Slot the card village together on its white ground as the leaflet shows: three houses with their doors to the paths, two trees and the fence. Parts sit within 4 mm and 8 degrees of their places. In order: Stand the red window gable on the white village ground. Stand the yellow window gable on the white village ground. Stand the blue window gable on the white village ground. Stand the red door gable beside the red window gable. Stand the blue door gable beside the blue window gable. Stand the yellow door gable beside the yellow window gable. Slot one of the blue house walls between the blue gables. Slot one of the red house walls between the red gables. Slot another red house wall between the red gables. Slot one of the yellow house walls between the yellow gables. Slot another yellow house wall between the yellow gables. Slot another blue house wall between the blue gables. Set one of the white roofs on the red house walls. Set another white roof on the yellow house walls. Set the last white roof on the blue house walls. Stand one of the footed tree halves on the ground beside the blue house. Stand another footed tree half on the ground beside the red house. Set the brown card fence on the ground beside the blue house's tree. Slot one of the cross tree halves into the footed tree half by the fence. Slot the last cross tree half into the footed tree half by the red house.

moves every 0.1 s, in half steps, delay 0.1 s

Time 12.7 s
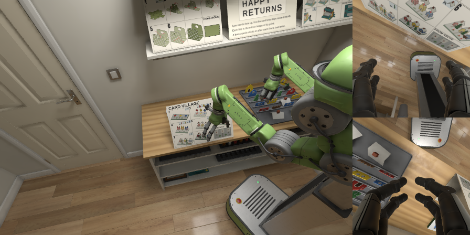C546 R626681448500600499424499435014t518485646i518515647m482515647r482485647e666636386 L536681389500600500582500558126t518574647i518426647m482426647r482574647e583636331

R535522587502478501500
R542524590502474501500
R504498497502500501500
hold
hold
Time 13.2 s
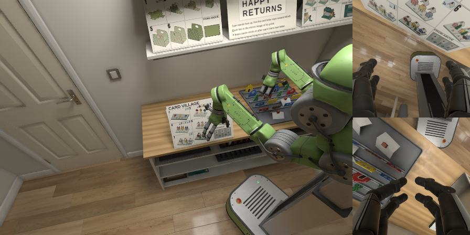C546 R629682459499600498429498429014t518485646i518515647m482515647r482485647e663636392 L536681390500600500582500558126t518574647i518426647m482426647r482574647e583636331

hold
R503504499
R501506503
R496508514
R486512529
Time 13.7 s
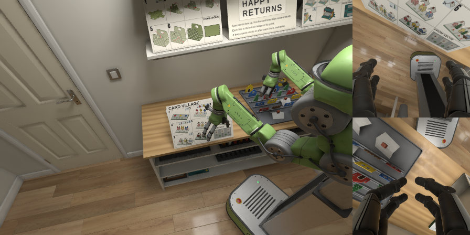C546 R629683458499600498429498429014t518485646i518515647m482515647r482485647e663636392 L536681390500600500582500558126t518574647i518426647m482426647r482574647e583636331

R476524542
R467530557
R463538571
R465544581502498501500
R479546587502490501500
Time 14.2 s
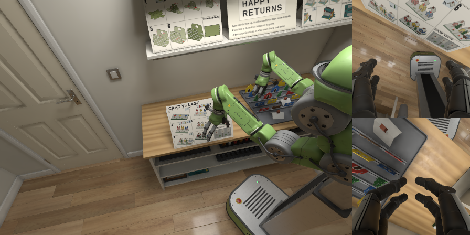C546 R622690472500600497429498429014t518485646i518515647m482515647r482485647e656639405 L536681390500600500582500558126t518574647i518426647m482426647r482574647e583636331

R503542588502482501500
R539536578504476502500
R572528564505472503500
R593520548504472502500
R603512535504472502500
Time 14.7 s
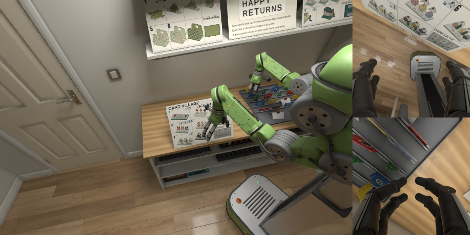C546 R627701494500600497443498418014t518485646i518515647m482515647r482485647e653639423 L536681390500600500582500558126t518574647i518426647m482426647r482574647e583636331

R608508524503470499500
R607504517503470499500
R608504515503472499500
R606504514503472499500
R605502516501472498500
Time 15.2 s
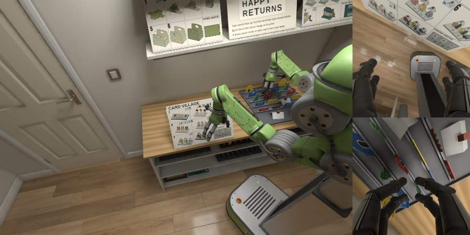C546 R655704501500600499467499406014t518485646i518515647m482515647r482485647e663638425 L536681390500600500582500558126t518574647i518426647m482426647r482574647e583636331

R608502515501472498500
R608502515501472498500
R606502514501472498500
R605502516503470499500
R603502515503472499500
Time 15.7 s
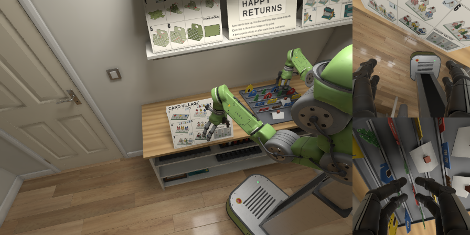C546 R684705506500600499493499400014t518485646i518515647m482515647r482485647e674636430 L536681390500600500582500558126t518574647i518426647m482426647r482574647e583636331

R595502513501476498500
R583500510501478498500
R569500508503484499500
R555498506503490499500
R539498503
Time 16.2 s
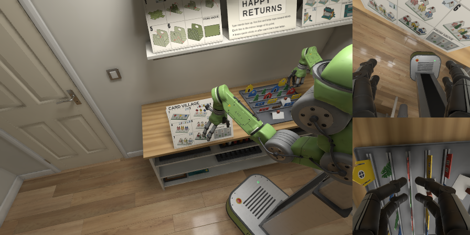C546 R709706510500600500515500401014t518485646i518515647m482515647r482485647e685631437 L536681390500600500582500558126t518574647i518426647m482426647r482574647e583636331

R524498500
R513498500
hold
hold
hold
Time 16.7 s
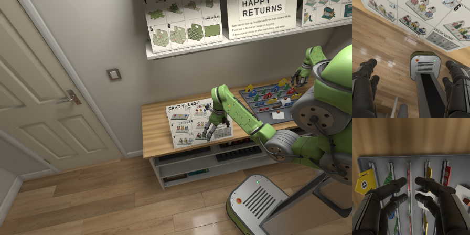C546 R715707510500600500517500401014t518485646i518515647m482515647r482485647e688630439 L536681390500600500582500558126t518574647i518426647m482426647r482574647e583636331

hold
R499496497
R497494496
hold
hold
R494510499
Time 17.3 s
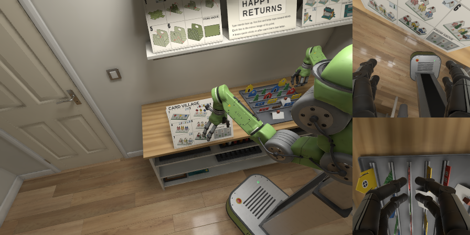C546 R715706510501600500517500401014t518485646i518515647m482515647r482485647e688630439 L536681390500600500582500558126t518574647i518426647m482426647r482574647e583636331

R489524504
R489540504
R493552501500500500500
R499552497
R499542497t500502500i500497500m500497500r500503500
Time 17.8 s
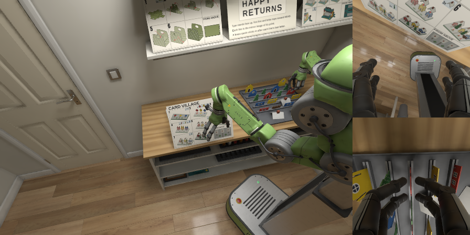C546 R713716512500600499517499401014t518485646i518515647m482515647r482485647e688631441 L536681390500600500582500558126t518574647i518426647m482426647r482574647e583636331

R499530497t500504500i500495500m500495500r500505500
R499518497t500504500i500495500m500495500r500506500
R500508496t500504501i500494500m500494500r500506500
Rt500504501i500494500m500494500r500506500
Rt500505500i500494500m500494500r500505500
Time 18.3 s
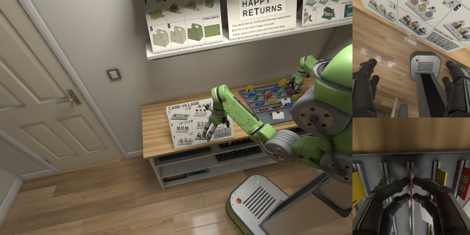C546 R713723511501600500517500401003t518490647i518509647m482509647r482491647e688633443 L536681390500600500582500558126t518574647i518426647m482426647r482574647e583636331

Rt500502499i500498499m500498499r500503499
Rt500506497i500491495m500491495r500510495
Rt500511494i500484491m500483491r500517491
Rt500513493i500480489m500480489r500521489
Ri500481490r500520489
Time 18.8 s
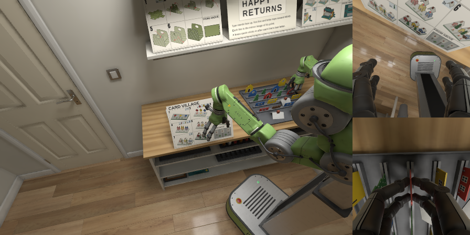C546 R713723511501600500517500401000t518493646i518506646m482507646r482493647e688633443 L536681390500600500582500558126t518574647i518426647m482426647r482574647e583636331

R499496497
R499486497
R499472497
R499458497
R499446497
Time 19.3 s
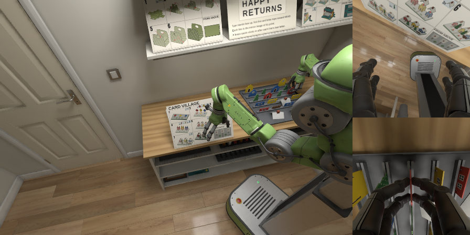C546 R713719512501600500517500401000t518493646i518506646m482506646r482494646e688633442 L536681390500600500582500558126t518574647i518426647m482426647r482574647e583636331

R497438496
R495438497
R490446498
R485456500
R482470500
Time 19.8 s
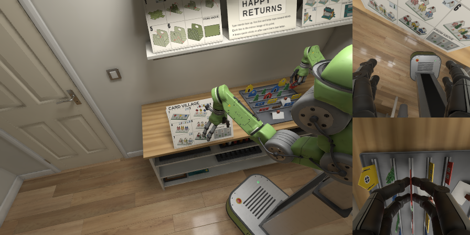C546 R711704512501600501517500401000t518493646i518506646m482506646r482494646e686630439 L536681390500600500582500558126t518574647i518426647m482426647r482574647e583636331

R482480500
hold
hold
R500498496
hold
hold
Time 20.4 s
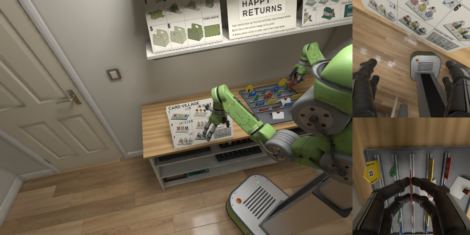C546 R709701512501600500517500401000t518493646i518506646m482506646r482494646e685629439 L536681390500600500582500558126t518574647i518426647m482426647r482574647e583636331

R499498497 B501502500
B503506500
B506511500
B509515500
B511519500
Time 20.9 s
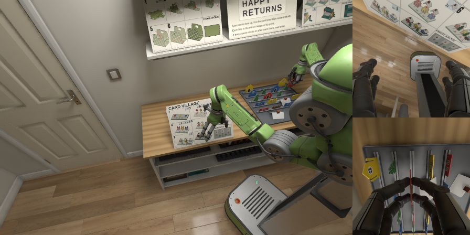C546 R705701512500600500517500401000t518493646i518506646m482506646r482494646e682629438 L533681389500600500582500558126t518574647i518426647m482426647r482574647e580636331

B513523501
B515527501
B518530500
B520534500
B521538501
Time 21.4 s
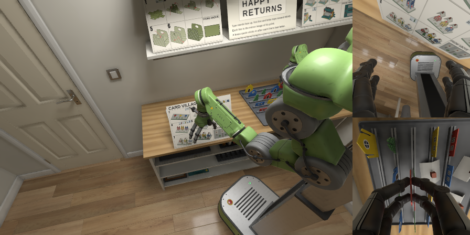C546 R688701510500600500517500401000t518493646i518506646m482506646r482494646e666629437 L515681388500600500582500558126t518574647i518426647m482426647r482574647e564636329

B523541501
B525544500
B527547500
B529550501
B530552501
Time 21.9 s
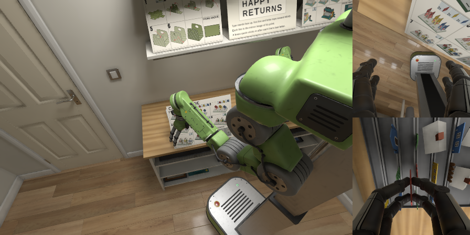C546 R659701507501600500517500401000t518493646i518506646m482506646r482494646e639629434 L487681384500600500581500558126t518574647i518426647m482426647r482574647e537636326

B531555501
B532557501
B533558501
B534559501
B535561501
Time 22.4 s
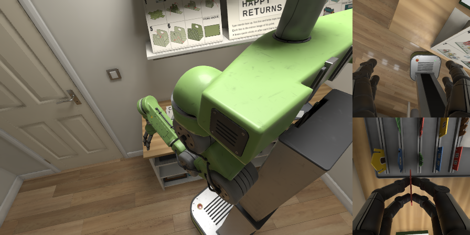C546 R622701504501600500518500402000t518493646i518506646m482506646r482494646e603629431 L450681380500600500581500558126t518574647i518426647m482426647r482574647e501636323

B536562501
B536562501
B536563501
B536563501
B535562500
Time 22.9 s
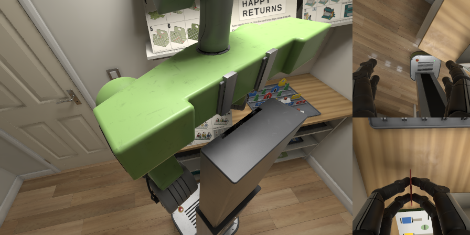C546 R581701500501600500518500402000t518493646i518506646m482506646r482494646e562629427 L409681376500600500581500559126t518574647i518426647m482426647r482574647e461636318

B535562501
B535561501
B534560501
B533558501
B533557501
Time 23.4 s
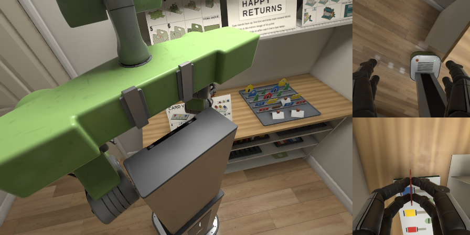C546 R541701496501600500518500402000t518493646i518506646m482506646r482494646e522629423 L370681371500600500581500559126t518574647i518426647m482426647r482574647e422636314

B532555501
B530552500
B528550500
B527548501
Rt500511495 B525545501
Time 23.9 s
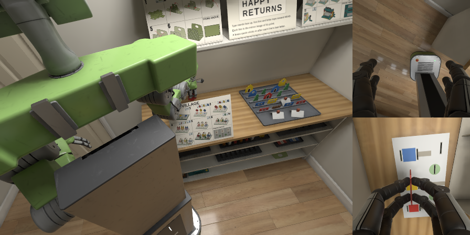C546 R506701492501600500518500402000t518493646i518506646m482506646r482494646e487629419 L335681367500600500581500559126t518574647i518426647m482426647r482574647e387636310

B524541501
B522538500
B520534500
B518531500
B515527501
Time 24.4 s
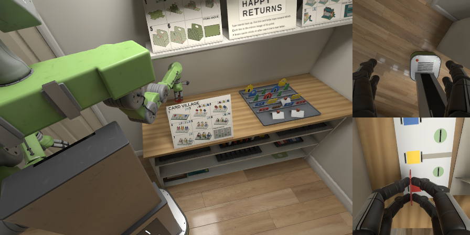C546 R481701490501600500519500402000t518493646i518506646m482506646r482494646e461629416 L310681364500600500581500559126t518574647i518426647m482426647r482574647e361636307

B513523501
B511519500
B509515500
B506511500
B504507500
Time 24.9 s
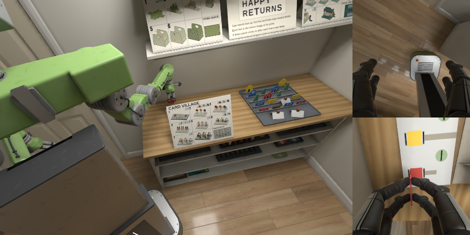C546 R468701488501600500519500402000t518493646i518506646m482506646r482494646e447629414 L297681362500600500580500559126t518574647i518426647m482426647r482574647e347636305

hold
hold
hold
R496510498501500503500
R488518501502498505500
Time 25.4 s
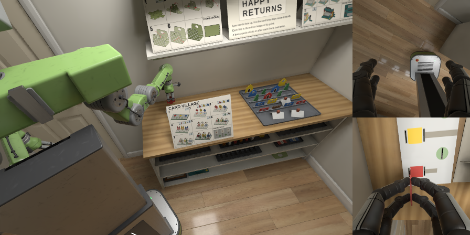C546 R467701488500600500519500402000t518493646i518506646m482506646r482494646e444629414 L297681362500600500581500559126t518574647i518426647m482426647r482574647e345636305

R486522502505496509500
R488524501506494514500
R491532500507494517500
R494538499505496516500
R496532498505496512500
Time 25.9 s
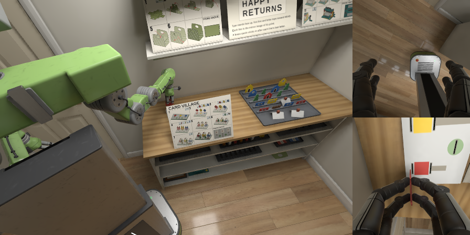C546 R463709489489599503523506403000t518493646i518506646m482506646r482494646e446631415 L296681362500600500581500559126t518574647i518426647m482426647r482574647e345636305

R499518497504498506500
R499506497
R497500496502500501500
hold
hold
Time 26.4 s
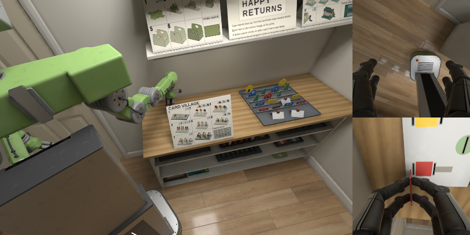C546 R463713489484599505524509403000t518493646i518506646m482506646r482494646e448633415 L296681362500600500581500559126t518574647i518426647m482426647r482574647e345636305

R504508497500502500500
R504520495
R504522495500502500500
R503518495500502500500
R504512497
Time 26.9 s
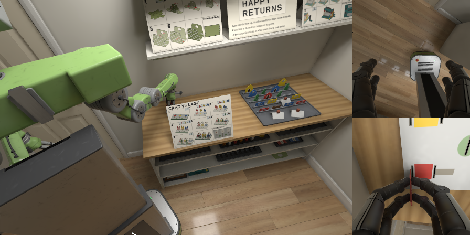C546 R464718489484599505522509403000t518493646i518506646m482506646r482494646e448634416 L296681362500600500581500559126t518574647i518426647m482426647r482574647e345636305

R504510497
R508506497
R511502496
R512502495
R511502496
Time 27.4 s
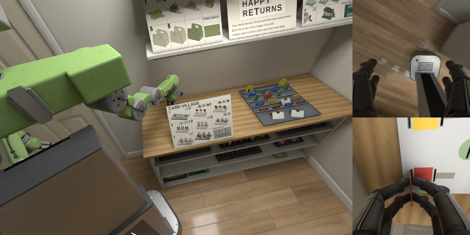C546 R465719489484599505522509403000t518493646i518506646m482506646r482494646e450633417 L296681362500600500581500559126t518574647i518426647m482426647r482574647e345636305

R513502497
R513502497
R511502496
R509502495499500497500
R504500500496500494500
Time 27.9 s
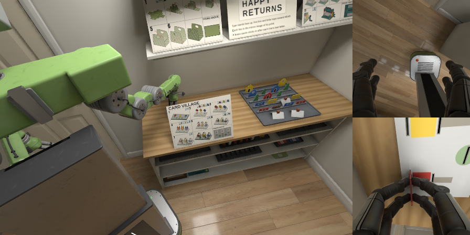C546 R468720489484599505522509403000t518493646i518506646m482506646r482494646e451633417 L296681362500600500581500559126t518574647i518426647m482426647r482574647e345636305

R498500504495502488500
R491502505494502481500
R489502504494500477500
R493500501497500483500
R498498499499500493500
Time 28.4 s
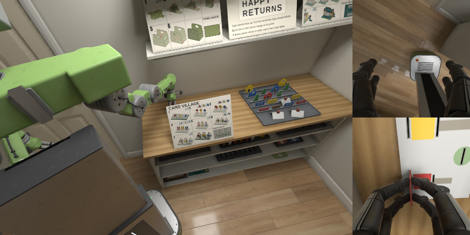C546 R467721490498600500522500402000t518493646i518506646m482506646r482494646e448631420 L296681362500600500580500559126t518574647i518426647m482426647r482574647e345636305

R501498498
hold
hold
R499500497
R497504496501500498500
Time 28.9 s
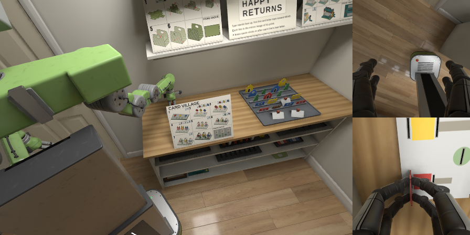C546 R467721490499600500522500402000t518493646i518506646m482506646r482494646e447631421 L296681362500600500581500559126t518574647i518426647m482426647r482574647e345636305

R499506497
R499506497
hold
hold
Rt500509496i500487494m500485493r500515493
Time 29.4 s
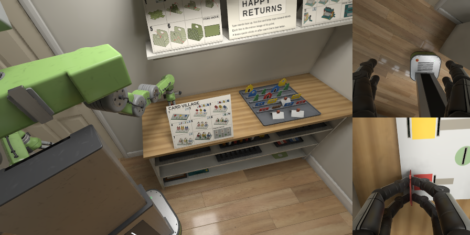C546 R467722490500600500522500402000t518493646i518506646m482506646r482494646e446632421 L296681362500600500581500559126t518574647i518426647m482426647r482574647e345636305

Rt500503499i500495498m500495498r500505498
Rt500499500i500501500m500501500r500499500
Rt500499500i500501500m500501500r500499500
Rt500498500i500502500m500501500r500499500
Rt500498500i500502500m500502500r500498500
Rt500494500i500506500m500506500r500494500
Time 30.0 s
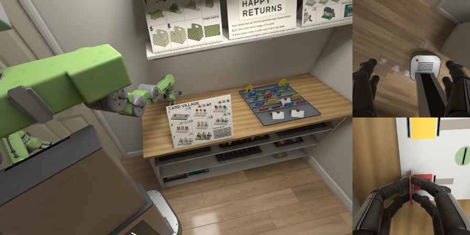C546 R467722490500600500522500402002t518490647i518508646m482509647r482491647e446632421 L296681362500600500581500559126t518574647i518426647m482426647r482574647e345636305

R499496497t500495500i500506500r500494500
Rt500497500
R499494497
R499482497m500501500
R499468497
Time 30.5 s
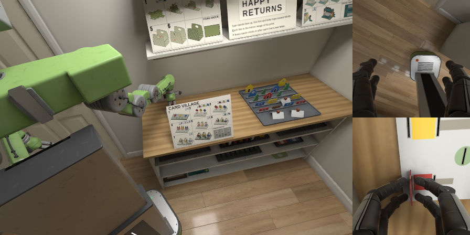C546 R467722490500600500522500402013t518485647i518514646m482514647r482485647e446632421 L296681362500600500581500559126t518574647i518426647m482426647r482574647e345636305

R500454496
R500444496
R494442499
R488450501
R484464501
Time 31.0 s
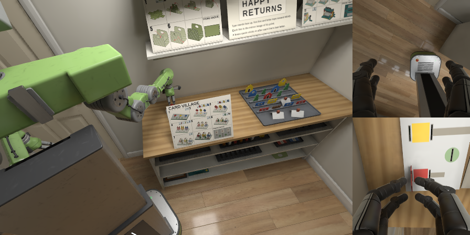C546 R466709490500600500522500402013t518485647i518515646m482515647r482485647e445631417 L296681362500600500581500559126t518574647i518426647m482426647r482574647e345636305

R483476503
R488488501
hold
hold
hold
hold
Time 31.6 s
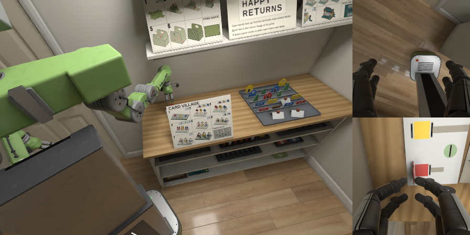C546 R464705491500600500522500402013t518485647i518515646m482515647r482485647e444629417 L296681362500600500581500559126t518574647i518426647m482426647r482574647e345636305

B499497500
B497493500
R501498498 B494489500
B492486500
B491482500
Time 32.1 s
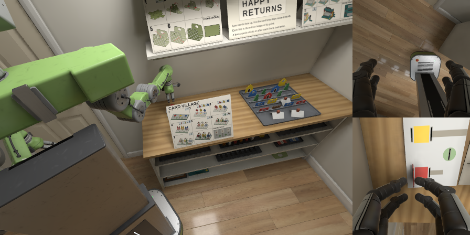C546 R467705492500600500522500402013t518485647i518515646m482515647r482485647e447629418 L300681363500600500581500559126t518574647i518426647m482426647r482574647e348636305

B490478500
B488475501
B486472501
B484469500
B483466500
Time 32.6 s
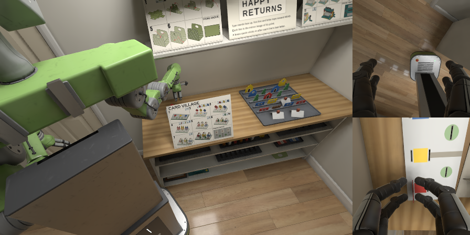C546 R482705495500600500522500402013t518485647i518515646m482515647r482485647e461629421 L315681366500600500580500559126t518574647i518426647m482426647r482574647e362636308

B482463501
B480460501
B478457500
B477455500
B477453501
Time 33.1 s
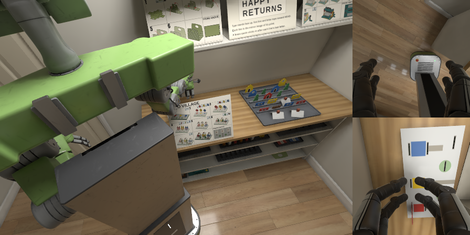C546 R506705499500600500522500402013t518485647i518515646m482515647r482485647e484629425 L340681370500600500580500560126t518574647i518426647m482426647r482574647e386636312

B476450501
B474448501
B473446501
B472444500
B472443500
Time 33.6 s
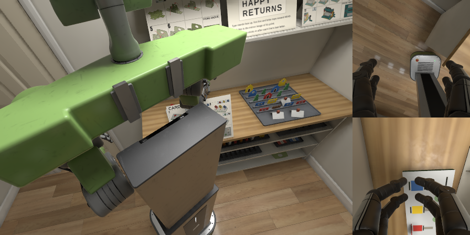C546 R538705505500600500522500403013t518485647i518515646m482515647r482485647e515629431 L372681375500600500580500560126t518574647i518426647m482426647r482574647e417636317

B471442501
B470441501
B470440501
B470439501
B470439501
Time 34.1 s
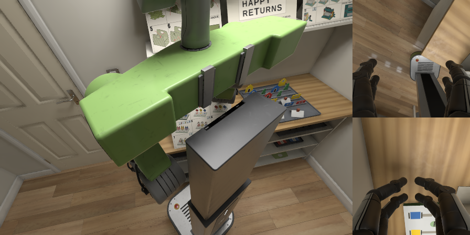C546 R574705512500600500523500403013t518485647i518515646m482515647r482485647e551629437 L408681381500600500580500560126t518574647i518426647m482426647r482574647e453636324

B469439500
B469439500
B470439501
B470439501
B470440501
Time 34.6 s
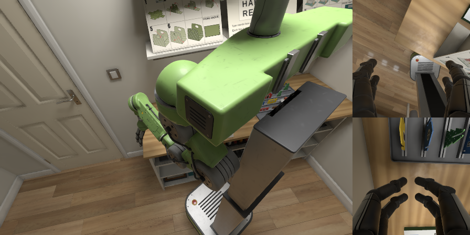C546 R612705519500600500523500403013t518485647i518515646m482515647r482485647e589629444 L446681388500600500580500560126t518574647i518426647m482426647r482574647e491636331

B471441501
B471442501
B471443501
B472445500
B474447500
